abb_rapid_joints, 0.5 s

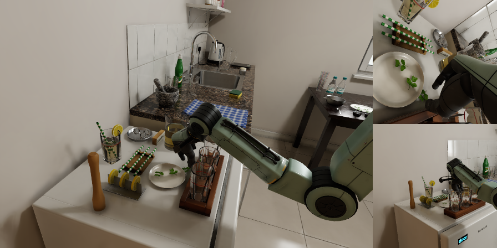R joints 9 7 107 -29 -87 20, 552 -174 51, -18 -19 -96, 77 -64 -2, 16, tips 20 32 149, 20 81 150, 8 52 90, -13 48 80. Torso joints 714. Camera 407 459 527, 22 -87 -45, -95 -29 9
MoveAbsJ [9.3,6.7,106.6,-28.7,-86.9,20.1], vmax, fine, tool0;
g_MoveTo 15.6;
Set_thumb [19.6,31.7,148.6];
Set_index [20.2,80.7,150.1];
Set_middle [8.0,52.1,90.1];
Set_ring [-13.3,48.3,79.7];
Set_torso [714.1];

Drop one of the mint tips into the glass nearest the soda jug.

MoveAbsJ [7.4,7.5,104.2,-34.6,-89.0,25.8], vmax, fine, tool0;
g_MoveTo 15.4;
Set_thumb [19.7,32.1,148.7];
Set_index [20.5,81.0,149.8];
Set_middle [7.9,52.1,90.2];
Set_ring [-13.3,48.3,79.8];
